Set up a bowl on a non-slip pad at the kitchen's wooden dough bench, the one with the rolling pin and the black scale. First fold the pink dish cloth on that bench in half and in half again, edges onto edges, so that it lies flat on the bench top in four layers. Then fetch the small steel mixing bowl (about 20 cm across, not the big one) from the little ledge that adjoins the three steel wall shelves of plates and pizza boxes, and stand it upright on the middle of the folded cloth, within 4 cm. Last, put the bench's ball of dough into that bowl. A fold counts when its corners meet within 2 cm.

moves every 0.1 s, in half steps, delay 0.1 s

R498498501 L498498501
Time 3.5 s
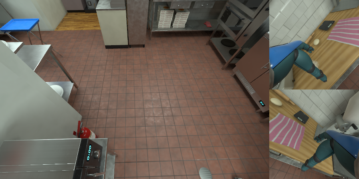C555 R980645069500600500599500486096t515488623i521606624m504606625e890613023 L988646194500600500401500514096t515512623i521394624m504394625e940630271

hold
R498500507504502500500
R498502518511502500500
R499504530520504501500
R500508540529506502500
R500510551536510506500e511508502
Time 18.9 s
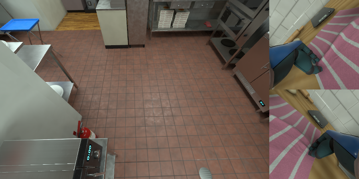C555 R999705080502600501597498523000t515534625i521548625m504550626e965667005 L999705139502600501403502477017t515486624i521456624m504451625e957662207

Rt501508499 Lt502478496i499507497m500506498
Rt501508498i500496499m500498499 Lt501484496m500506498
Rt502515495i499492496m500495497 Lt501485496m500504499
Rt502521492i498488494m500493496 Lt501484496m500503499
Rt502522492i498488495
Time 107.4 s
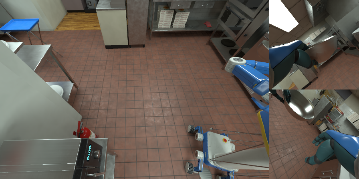C555 R842643417495600508454491588060t515509624i521584626m504584625e866635321 L765650423514575565495566425000t509460623i521450624m504446626e681646405

Lt513461477i499515492m503510495 B473488486
Lt511461477i497513494m499513492 B476489487
Li495506497m497520487 B480491489
Lt514462478i497507497m499519489 B483493490
Li496512495m500516492 B486494492
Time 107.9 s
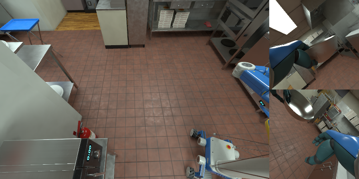C555 R850643397496600508458491590060t515509624i521584626m504584625e869635299 L773650406517574565491566426000t510460623i523450624m505446626e689646393

Lt513462477i498516492m501513493 B490495494
Lt513462477i499519490m501511494 B493497496
hold
Li498516492m502510495 B499498499
B501495497
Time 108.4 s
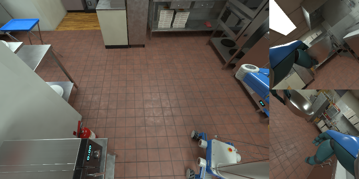C555 R853643389496600508460491591060t515509624i521584626m504584625e870635291 L776650400518575564489566426000t513460624i521448625m503447625e691646389

Lt512461477i498516493m502511494 B502489493
Li496514494 B503484488
Li497515493m501512493 B504478484
Li500520490m500514492 B505473481
Lt509462477i497519491m500513493 B506468478
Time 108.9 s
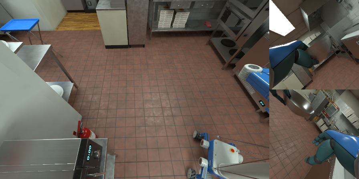C555 R861643384497600508463491593060t515509624i521584626m504584625e877635285 L785650398521575563487566426000t516460624i522447625m505448625e702646388

Li494514493m502511494 B507464474
Li497517492m501512494 B507460470
Li498520491m502507497 B508455467
Lt505462477i498521490m500507496 B508450464
B509445461
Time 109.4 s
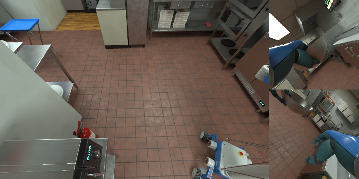C555 R892643367497600509472491596060t515509624i521584626m504584625e897635267 L817650387527575561480566428000t519460624i521446626m504450624e733646387

B509442458
Lt504462477m501506497 B510438455
B510436454
B511432451
B510431450
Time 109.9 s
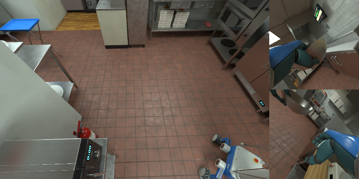C555 R936643333499600509488491599060t515509624i521584626m504584625e925635233 L865650365536575556469566432000t519460624i521447625m503450624e782646377

B511429448
B511427448
B511426447
Lt503462478 B511424445
B511423444
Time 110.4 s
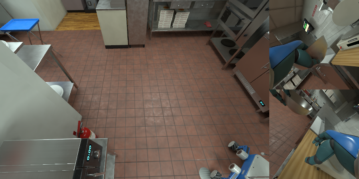C555 R981643283500600509506491599060t515509624i521584626m504584625e951635187 L918650328546575548457566439000t519460624i521447625m503450624e837646356

B512423444
B512423444
B511424445
B511425446
Lt502462478 B511427447
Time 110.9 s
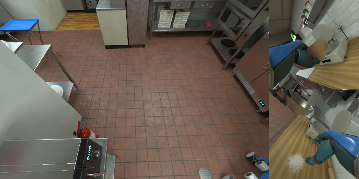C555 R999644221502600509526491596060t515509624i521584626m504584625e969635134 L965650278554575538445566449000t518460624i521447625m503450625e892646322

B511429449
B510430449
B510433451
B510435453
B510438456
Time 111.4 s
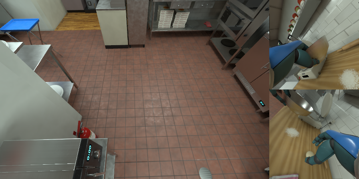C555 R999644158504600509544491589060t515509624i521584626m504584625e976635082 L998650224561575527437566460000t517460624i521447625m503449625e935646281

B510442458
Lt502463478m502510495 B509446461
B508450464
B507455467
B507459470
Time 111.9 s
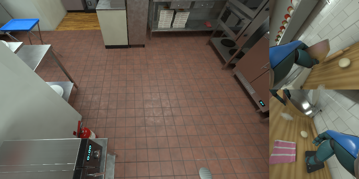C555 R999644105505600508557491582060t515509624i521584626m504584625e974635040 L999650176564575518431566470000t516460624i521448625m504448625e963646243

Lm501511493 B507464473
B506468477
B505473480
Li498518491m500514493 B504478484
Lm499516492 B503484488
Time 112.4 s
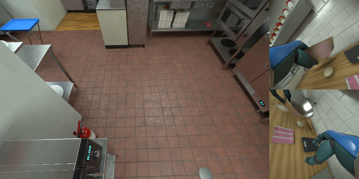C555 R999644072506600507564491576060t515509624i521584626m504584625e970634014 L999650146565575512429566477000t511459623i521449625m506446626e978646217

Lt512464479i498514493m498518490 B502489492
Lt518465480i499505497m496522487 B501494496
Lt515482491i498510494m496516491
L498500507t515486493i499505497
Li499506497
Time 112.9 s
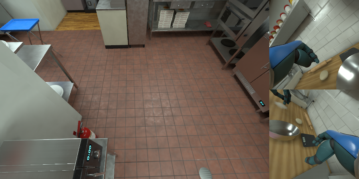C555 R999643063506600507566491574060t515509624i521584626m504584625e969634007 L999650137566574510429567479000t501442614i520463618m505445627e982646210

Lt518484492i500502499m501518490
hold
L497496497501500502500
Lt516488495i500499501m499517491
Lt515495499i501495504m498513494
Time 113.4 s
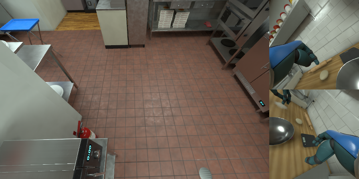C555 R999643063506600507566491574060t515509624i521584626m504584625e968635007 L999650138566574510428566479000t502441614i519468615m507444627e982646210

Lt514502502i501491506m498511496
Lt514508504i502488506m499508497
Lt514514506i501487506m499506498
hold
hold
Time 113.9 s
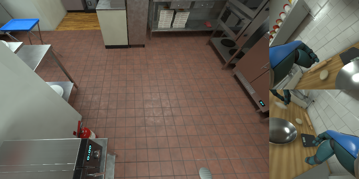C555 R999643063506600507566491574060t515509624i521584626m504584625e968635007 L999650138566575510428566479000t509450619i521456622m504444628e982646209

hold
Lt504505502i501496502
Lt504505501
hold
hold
